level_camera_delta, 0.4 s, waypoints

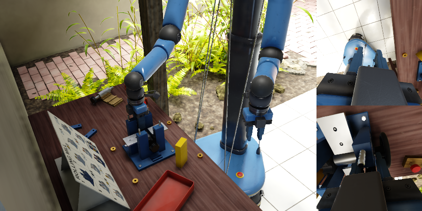R -141 871 1045, 0 100 1, -49 -1 87, 31. L 306 814 872, 0 100 0, -100 0 -4, 30. Base. Camera 1778, -4 60 80, 100 7 0

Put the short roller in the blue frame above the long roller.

R498441501500500500524 L500500500 B500500500
